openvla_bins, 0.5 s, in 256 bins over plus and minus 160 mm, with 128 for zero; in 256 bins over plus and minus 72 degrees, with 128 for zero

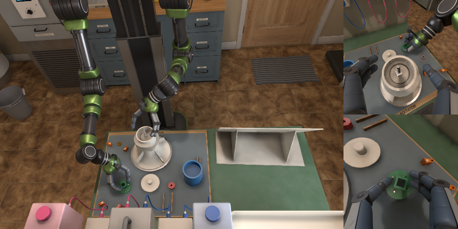R -231 331 1203, 43 87 26, -66 50 -57, 36, tips 0 -27 146, 12 26 146, -12 26 146. L -131 69 1156, -26 96 11, -86 -28 42, 97, tips 0 57 145, 12 -56 146, -12 -58 146. Base. Camera 1983, -9 -60 -80

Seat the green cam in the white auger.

128 128 128 128 128 128 50 128 135 129 128 122 128 128 122 128 128 128 128 128 128 128 197 128 128 128 128 128 128 128 128 128 128 128 128
